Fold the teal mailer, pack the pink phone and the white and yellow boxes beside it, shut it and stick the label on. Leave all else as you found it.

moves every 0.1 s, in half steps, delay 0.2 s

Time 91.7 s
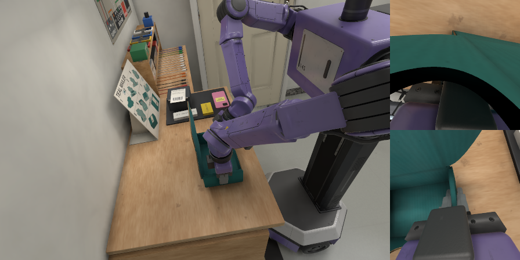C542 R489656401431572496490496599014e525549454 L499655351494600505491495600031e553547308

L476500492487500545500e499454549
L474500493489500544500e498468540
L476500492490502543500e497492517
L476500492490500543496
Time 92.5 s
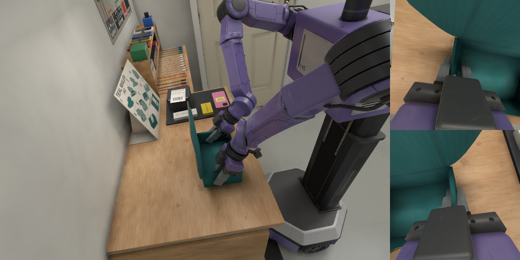C542 R489656401431572496491497600013e525549453 L494654349445583492492504600022e553543311

L479498495492498524490
L483500497493498514492
hold
hold
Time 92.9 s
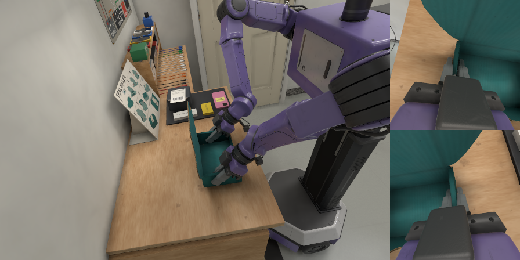C542 R489656401431572497492496600014e525549453 L492653348432572492493505600015e553548307

hold
L487502499495496503500
hold
hold
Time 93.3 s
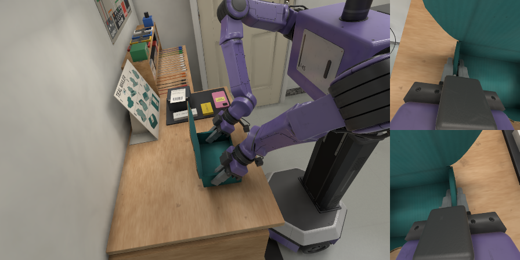C542 R489656401431572497492496600014e525549453 L492653348431572492493505600014e553548307

hold
hold
hold
hold
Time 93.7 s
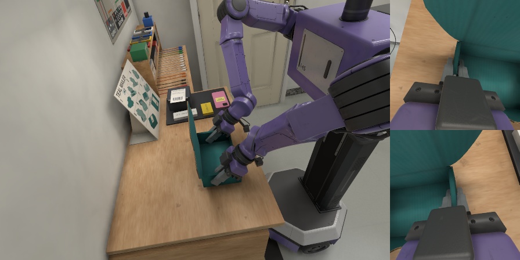C542 R489656401431572497492496600014e525549453 L492653348431572491493505600014e553548307

hold
L492510498495496503508
L495518496
L495528496
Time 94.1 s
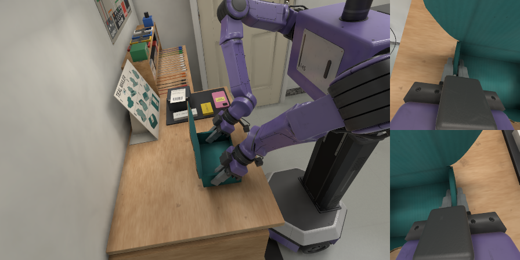C542 R489656401431572497492496600014e525550453 L491653348431572491493505600014e553548307

L496536498497496499508
L496538498
L496536498498496501508
hold
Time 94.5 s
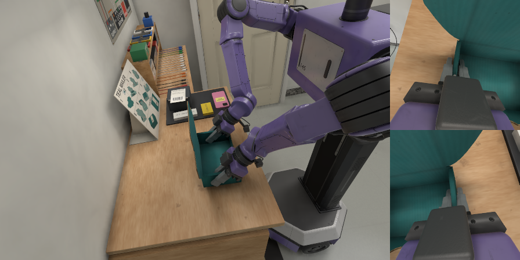C542 R489656401431572497492496600014e524550453 L492655348431571490493506600016e552549308

L493528497
hold
hold
hold
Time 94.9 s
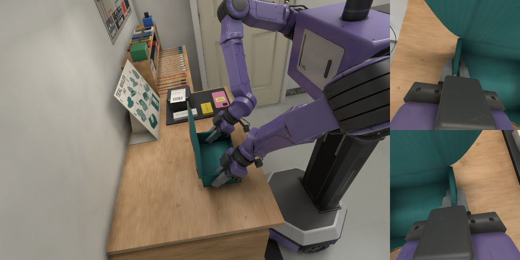C542 R489656401431572497492496600014e524550453 L492656348432573491492506600017e552549308

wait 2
L494512494497498507490
L496502491
L494492492494498506493
L494484492
L492482491
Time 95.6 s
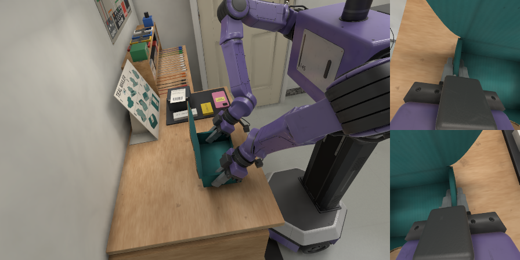C542 R489656401431572497491496600014e525549454 L492656348432573492493503600013e553549306

hold
hold
hold
L492504496496498505508
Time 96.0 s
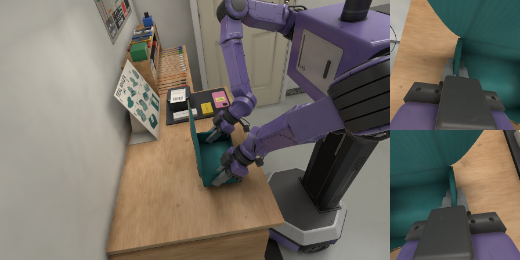C542 R489655400430571495491498600014e525550454 L492654348432572491492505600013e553548306

L492512496
L494522494
L493524497495498503508
L493524497
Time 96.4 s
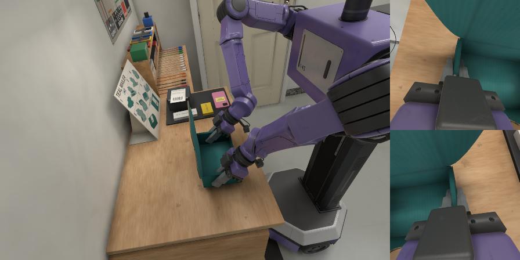C542 R489656400431572497491496599014e525549453 L492655347431572491492505600014e553549306

L493526497
L495526496
hold
hold
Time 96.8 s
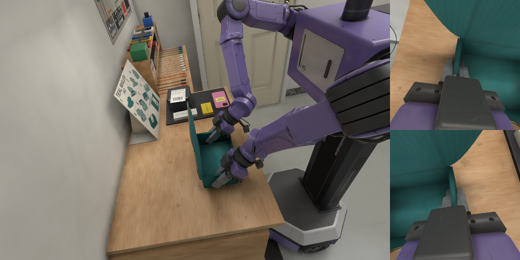C542 R489656400431572497491496600014e524550453 L492656347431572491492506600015e552550307

L495526496496498505500
hold
hold
hold
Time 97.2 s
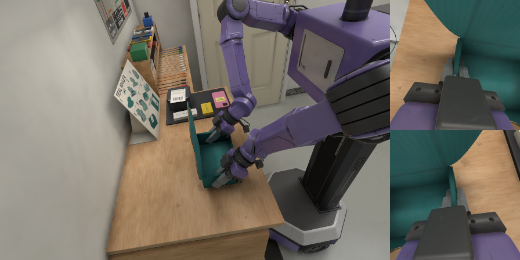C542 R489656400431572497491496600014e524550453 L492656347432572491493506600015e552550307

L493524497
L493524497496498505490
R498508504 L493514497
R498500504506498506517 L493502497496498505515
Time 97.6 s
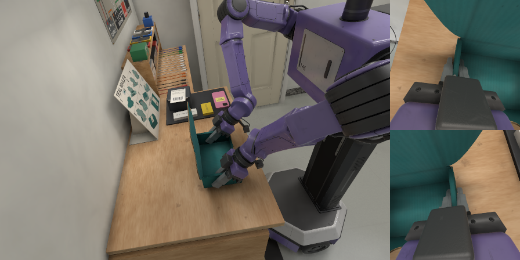C542 R489656400431572497491496600014e525550453 L492656347432572491493506600015e552550307

R498498504 L493498497
hold
hold
R498500501 L498502497
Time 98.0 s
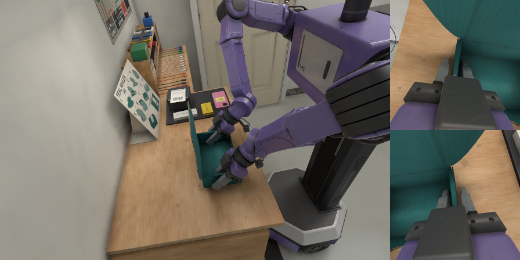C542 R489655401430572497491494599031e525549453 L492655347431572490492506600030e553549307

R504482502502502489500 L505486497501498490500
R513456501499502474500 L514466500504498473500e525430522
R519432499498504461500 L523446502508498461500e538398539
R524422500497504456500 L531438506510500454500e544388557
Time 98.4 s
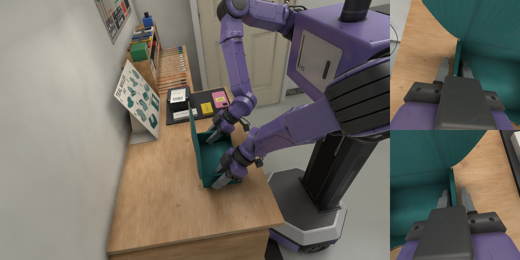C542 R489652401434576499491494599031e526546455 L492653347436576490492506599030e554545308

R526424507499500455500 L528438505513498455500e545402556
R526430514500494457500 L522442504514498457500e543438521
R523448530501482463500 L516454506518500459500e536488468
R520466547505470472506 L514468507524504460490
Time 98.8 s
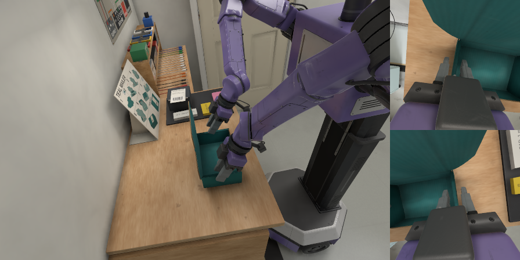C542 R495637402459591498489498599031e529538468 L498641347461592496492501600030e562528316

R517484561507462481500e507514599 L513482508530506463500
R515494569508458487509e510520597 L512488507533506463491
R514500575510456491500e514524592 L511492505533506463500
R514502575510456493505e519524589 L509492506533506463490
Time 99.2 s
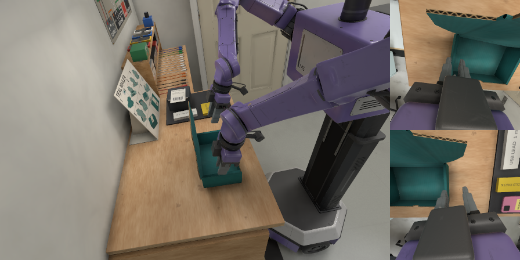C542 R498634413471595493466496594042e530539485 L500637349483598514493485599010e566535303

R514502575510456493500 L508494504525504473500
R513502573509456492505
R513502573509456492500
R514502575509456492505
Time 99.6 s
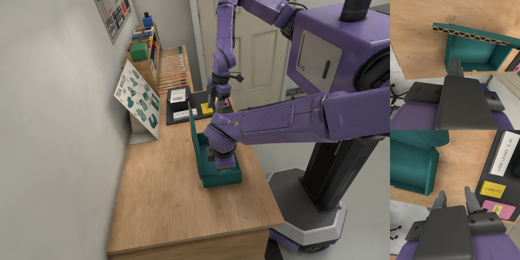C542 R500634425476597492444494582052e535543501 L501636349498596527492473596000e566544296

R514504575510456493500e536534572
R513502573510456493505e540538570
R513504573510456493500
R513502573510456493505
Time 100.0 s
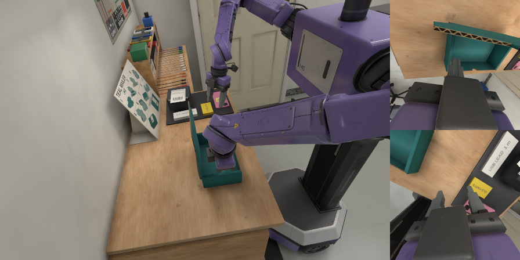C542 R502634438483598491423493563062e541549515 L501636349498596527492473596000e566544296

R513502573510456493500
R513502573510456493505
R513502573510458491500 L500500500
R513502573510456491505
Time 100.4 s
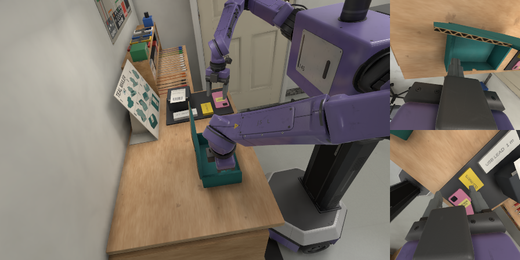C542 R505635451489599492408493539072e550555525 L501636349498596527492473596000e566544296

R513502573512456492500
R513502573510456493505
R514502575510458493500
R513500573510458493505
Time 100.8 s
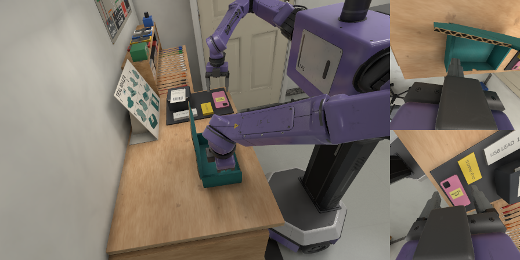C542 R507635464496600496401496512082e558561532 L501636349498596527492473596000e566544296

R509500557508468494500
R504500531505482497500
hold
hold
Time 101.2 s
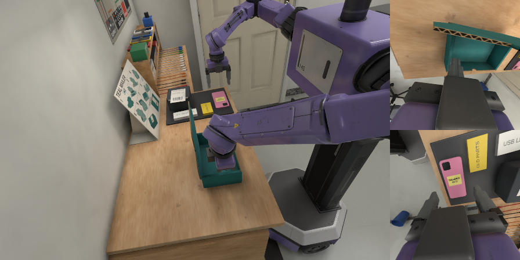C542 R509635475500600499400499491087e565567536 L501636349498596527492473596000e566544296

hold
hold
hold
hold
hold
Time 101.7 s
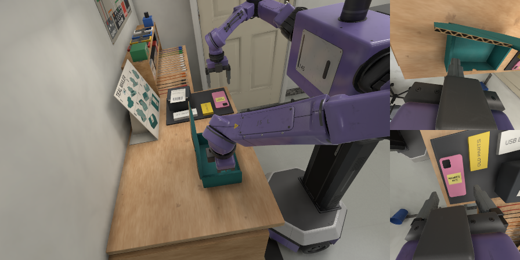C542 R509635475500600500400500490087e565567536 L501636349498596527492473596000e566544296

R503498501 L502500499
R506498501
hold
hold
hold
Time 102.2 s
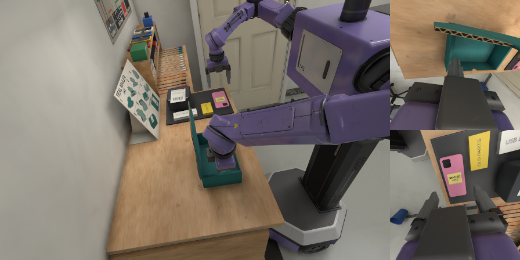C542 R510635475500600500400500491087e566568537 L501636349498596527492473596000e566544296

hold
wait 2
R500536500
R498572501
R499600503e477510491
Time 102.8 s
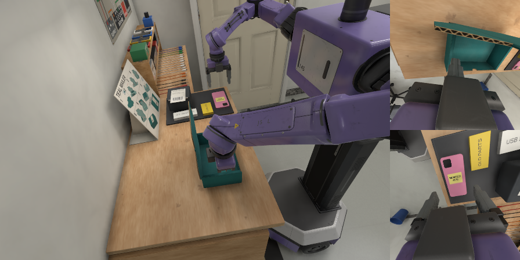C542 R510635475500600500400500491087e565568536 L501636349498596527492473596000e566544296

R498598501e474510491 L500500500
R500578500
R500550500
R502532499
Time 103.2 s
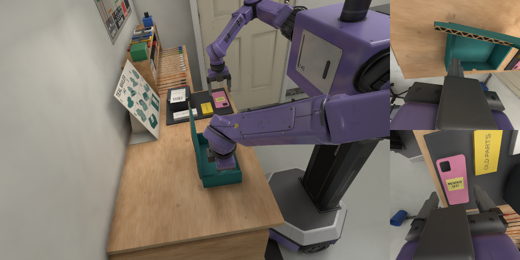C542 R509652475501600500400501491087e561569535 L501636349498596527492473596000e566544296

R502526499
R500518500
hold
hold
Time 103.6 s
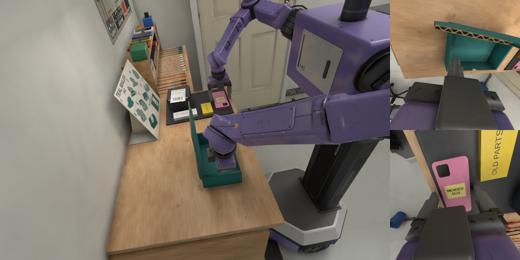C542 R510658475500600500400500491087e559569534 L501636349498596527492473596000e566544296

hold
R502500499500500500460
R502500499500500500460
R500500500500500500460
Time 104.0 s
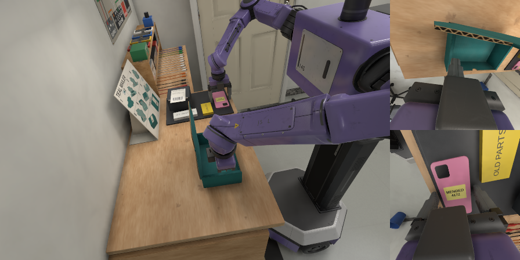C542 R510658475500600500400500491086e559569534 L501636349498596527492473596000e566544296

R500500500500500500490
R500500500500500500490
R500500500500500500490
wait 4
R500454500
R501410497
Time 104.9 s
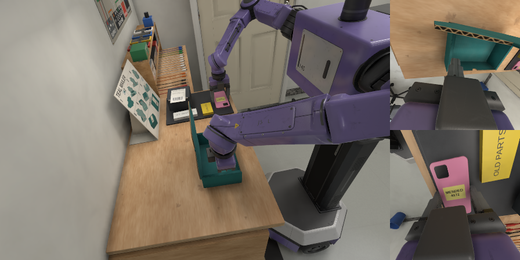C542 R510658475500600500400499491069e559569534 L501636349498596527492473596000e566544296

R499380484
R497386463
R491418429e450442466
R486454396e417424438
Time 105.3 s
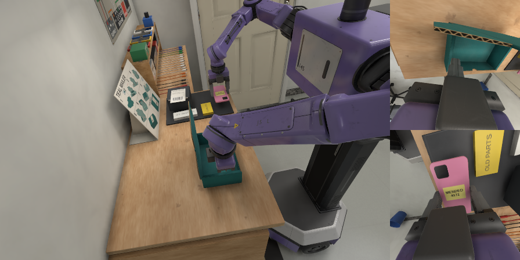C542 R509644474499600499400499491069e562567535 L501636349498596527492473596000e566544296

R486482375e400426416
R485492367e401438403
R485494367e409452397
R488494368e417464392
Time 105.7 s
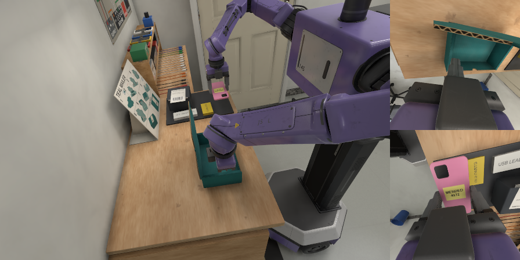C542 R507636456500600501400500491069e546554522 L501636349498596527492473596000e566544296

R488494368e427472388
R487494366e437480385
R484494366e445488383
R485494367e454496382
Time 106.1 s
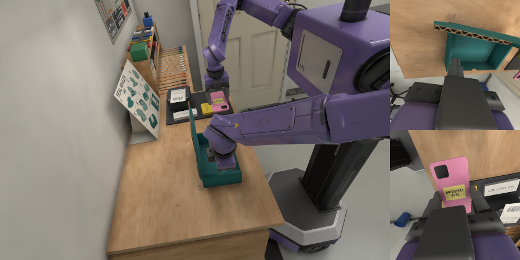C542 R505635432500600501400500491069e532548501 L501636349498596527492473596000e566544296

R485494367e462500383
R487496369e470508380
R487504369e476518381
R485512370e482528380
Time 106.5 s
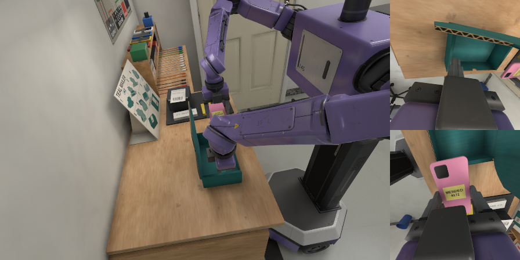C542 R501634406500600501400500491069e525547480 L501636349498596527492473596000e566544296

R485522370e490536381
R486524379e498540386
R492518416e501532420
R496508459
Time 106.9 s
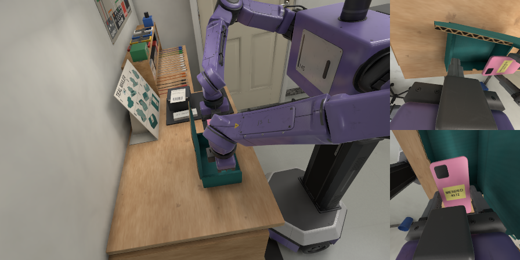C542 R499637386500600501400501491069e522553458 L501636349498596527492473596000e566544296

hold
hold
hold
hold
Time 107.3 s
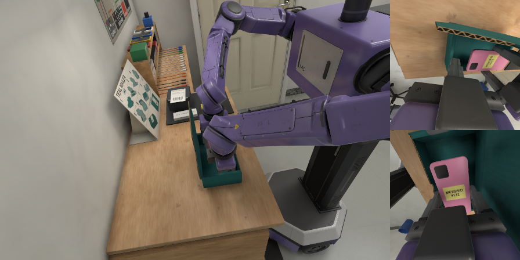C542 R498639378500600500400500491069e523555453 L501636349498596527492473596000e566544296

hold
hold
hold
hold
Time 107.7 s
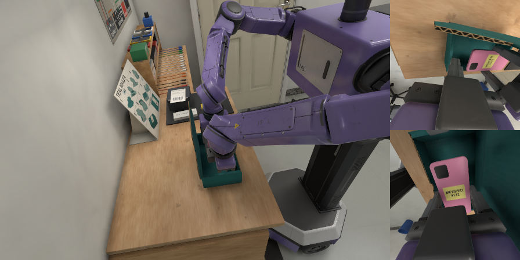C542 R498639378500600500400500491069e523555453 L501636349498596527492473596000e566544296

R500532500500502500500
R502566499
R502594499500504500500
R502592499e492554484
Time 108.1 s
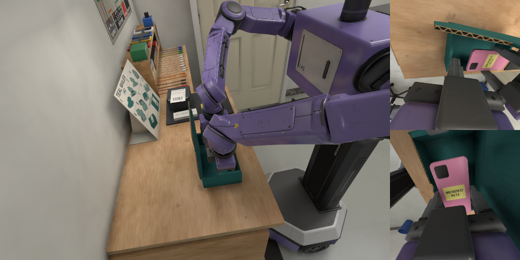C542 R498644378500600500400500491069e522558452 L501636349498596527492473596000e566544296

R500568500
R501542502
R500522500
R501516502
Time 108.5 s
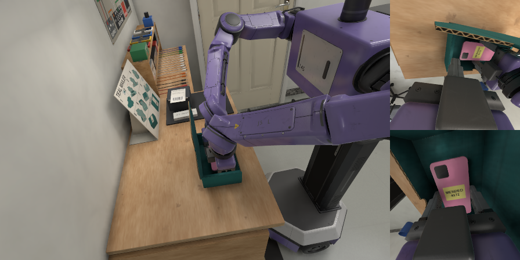C542 R498657378500600500400500493069e521566450 L501636349498596527492473596000e566544296

R500510500
R500506500500500500510
hold
hold
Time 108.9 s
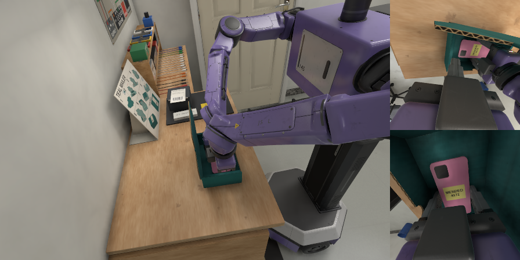C542 R498660378500600500400500493069e521567449 L501636349498596527492473596000e566544296

hold
hold
hold
R500456500
R501412502
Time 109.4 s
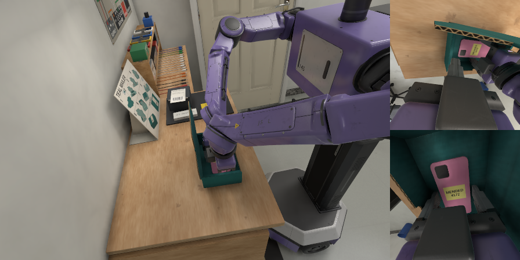C542 R498660378500600500400500493079e521567449 L501636349498596527492473596000e566544296

R499378506e507432529
R502378518e507436536
R500406550
R500442587
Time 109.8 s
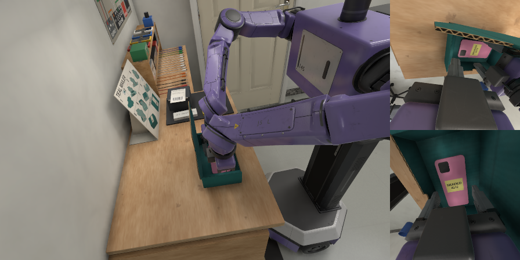C542 R498645378499600500400499493079e522557454 L501636349498596527492473596000e566544296

R498474615502502499500
R497490625500506500500e508476613
R493498615498518501500e512484608
R491502600495530503497e516490595
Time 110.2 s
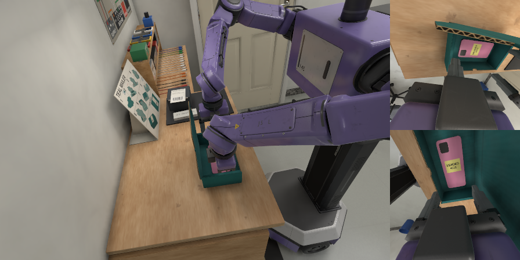C542 R498635393499600500400499493079e523549470 L501636349498596527492473596000e566544296

R486502579493538504500
R485504563493542504500
R485502553493544504500
R484504552493544504497
